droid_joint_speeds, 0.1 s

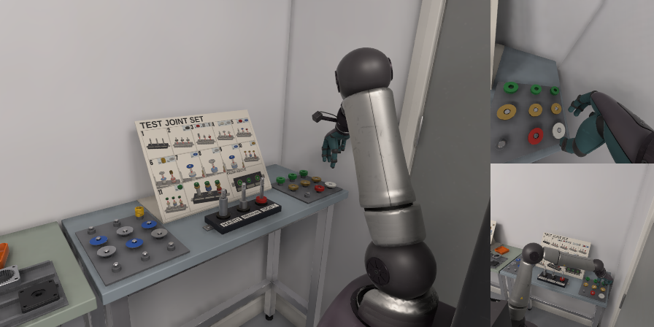R joints 24 25 -42 88 37 40 -32, 409 -443 95, 0 1 -100, 68 -73 0, 50, tips 15 14 125, 24 80 126, 6 79 125, -10 40 66, -21 39 60. Torso joints 487. Base. Camera -28 547 428, 61 -73 -32, -76 -64 3

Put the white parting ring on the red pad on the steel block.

[0.23, 0.17, 0.26, 0.14, 0.28, -0.29, -0.31, 0.48, 0.000, 0.000, 0.000, 0.000, 0.000, 0.000, 0.000, 0.000, 0.000, 0.000, 0.000, 0.000, 0.000, 0.000, 0.000, 0.000, 0.000, 0.000, 0.00]
